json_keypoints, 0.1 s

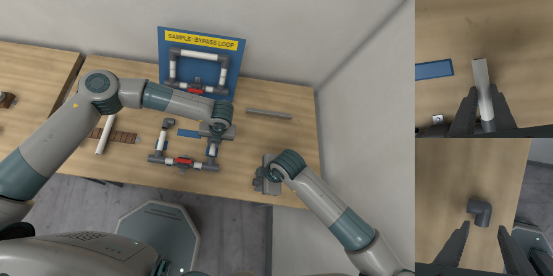R 404 -419 64, 0 0 -100, -100 -9 0, 52. L 523 -218 43, 0 0 -100, 8 -100 0, 24. Base. Camera 232 -206 819, 37 2 -93, 21 -98 6
{"right": {"points": [403.7, -418.6, 184.4, 439.6, -415.4, 64.4, 367.7, -421.7, 64.5]}, "left": {"points": [523.8, -217.7, 163.2, 525.1, -239.3, 43.1, 521.8, -195.7, 43.2]}, "base": [0.0, 0.0, 0.000]}

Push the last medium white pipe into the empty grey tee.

{"right": {"points": [403.8, -418.6, 184.4, 439.7, -415.3, 64.4, 367.8, -421.7, 64.5]}, "left": {"points": [523.4, -218.5, 146.6, 524.1, -228.7, 26.6, 522.6, -208.7, 26.6]}}
